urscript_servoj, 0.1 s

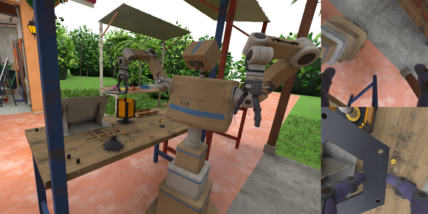R joints 29 142 -32 113 -77 40 2, 142 -580 310, -1 -5 -100, 3 100 -5, 31, tips 0 -23 145, 0 24 146. L joints 156 35 -121 111 -84 51 10, 317 286 358, 0 0 -100, 82 57 0, 126, tips 0 75 146, 0 -74 147. Torso joints 493. Base. Camera 1006 293 515, -84 -49 -24, -52 85 9
servoj([0.5127, 2.4758, -0.5609, 1.9682, -1.3428, 0.7015, 0.0340]) # right
rq_move(192) # right
set_thumb([0.000, -0.023, 0.145]) # right
set_index([0.000, 0.024, 0.146]) # right
servoj([2.7306, 0.6022, -2.1106, 1.9422, -1.4664, 0.8881, 0.1682]) # left
rq_move(0) # left
set_thumb([0.000, 0.075, 0.146]) # left
set_index([0.000, -0.074, 0.147]) # left
set_torso([0.493])
set_base([0.000, 0.000, 0.0000])

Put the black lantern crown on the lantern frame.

servoj([0.5163, 2.4795, -0.5578, 1.9751, -1.3430, 0.6969, 0.0395]) # right
rq_move(222) # right
set_thumb([0.000, 0.010, 0.129]) # right
set_index([0.000, -0.023, 0.118]) # right
servoj([2.7302, 0.6019, -2.1110, 1.9419, -1.4661, 0.8872, 0.1679]) # left
set_base([-0.023, -0.012, -0.0857])
